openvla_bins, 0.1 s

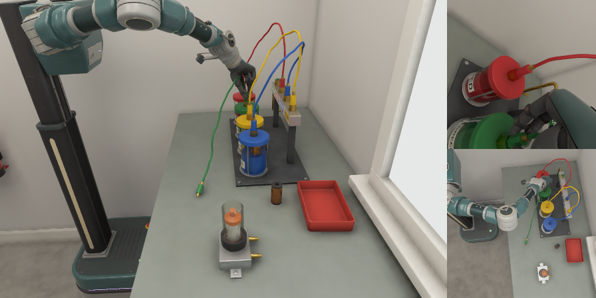R 80 -198 1104, 30 91 30, 40 -40 82, 4, tips 11 34 122, 24 56 125, 4 51 123, -10 43 56, -22 42 51. Base. Camera 1356, -5 -87 -49

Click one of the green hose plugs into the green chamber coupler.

128 129 129 128 128 128 0 128 128 128 128 128 128 128 128 128 128 128 128 128 128 128 128 128 128
